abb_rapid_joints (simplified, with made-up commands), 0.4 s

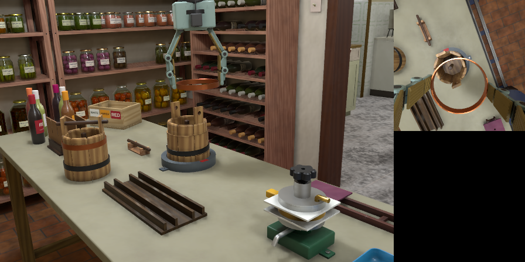R joints -13 43 82 0 56 57, 884 192 1053, -3 0 -100, -70 -71 2, 135. Torso joints 153. Base. Camera 173 1146 1243, 58 -77 -28, -80 -59 -4
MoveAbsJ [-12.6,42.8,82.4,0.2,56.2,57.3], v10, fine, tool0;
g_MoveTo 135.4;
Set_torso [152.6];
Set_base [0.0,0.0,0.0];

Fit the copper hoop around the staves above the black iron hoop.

MoveAbsJ [-12.7,47.4,77.8,0.3,54.9,57.6], v150, fine, tool0;
g_MoveTo 124.3;
